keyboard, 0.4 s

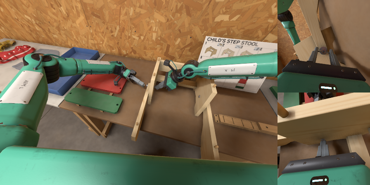R 115 459 416, -59 79 18, 29 0 96, 0. L 22 463 444, 81 18 -56, 16 85 50, 39. Base. Camera 537, 0 77 63, 100 0 0

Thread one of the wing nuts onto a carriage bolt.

L> d9 s2 x10
